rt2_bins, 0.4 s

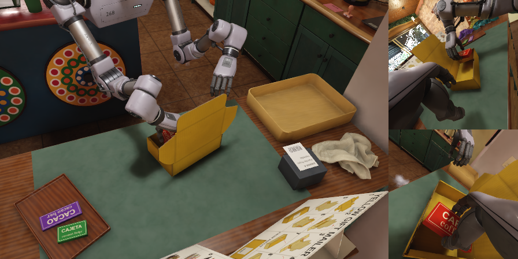R 548 -116 101, 0 0 -100, 25 97 0, 53, tips 16 11 124, 23 79 126, 5 79 125, -14 79 122, -34 77 109. L 491 154 151, 9 -14 -99, -50 85 -17, 57, tips 15 -11 125, 24 -82 125, 5 -83 125, -14 -83 122, -36 -83 109. Base. Camera 1132 -541 888, -51 47 -72, 63 77 5

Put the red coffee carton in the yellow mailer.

0 136 143 78 128 128 129 155 128 128 128 128 128 128 128 128 128 128 128 128 127 128 128 128 128 128 128 128 128 104 128 128 128 128 128 128 128 128 128 128 128 128 128 128 128 128 128 128
